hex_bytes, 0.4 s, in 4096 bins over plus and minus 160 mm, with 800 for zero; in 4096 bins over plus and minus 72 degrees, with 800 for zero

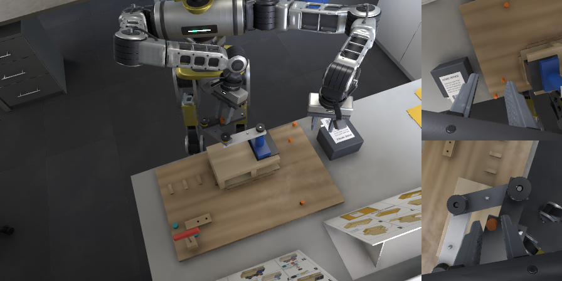R -47 845 622, -24 93 -26, -74 0 67, 27. L 246 810 540, 0 100 -1, -98 0 20, 37. Base. Camera 1109, -9 84 53, 99 10 0

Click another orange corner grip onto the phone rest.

8D08356B57F87FF81CBF99AA83BAD28007FE776BD8800800800
